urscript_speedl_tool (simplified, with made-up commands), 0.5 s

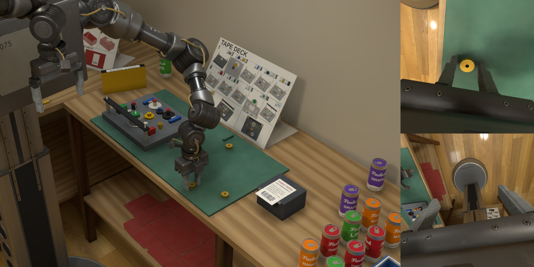R -361 801 1311, 0 100 0, -72 0 -70, 110. L -31 1311 1584, 0 100 0, 77 0 63, 37. Base. Camera 1335, 0 57 82, 100 0 0

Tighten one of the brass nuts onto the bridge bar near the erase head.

right: speedl(in_tool([0.000, 0.000, 0.000, 0.00, 0.00, 0.00]), a=5)
right: rq_move(0)
left: speedl(in_tool([0.010, 0.001, -0.021, 0.00, 0.01, -0.03]), a=5)
left: rq_move(255)
set_base([0.000, 0.000, 0.000])
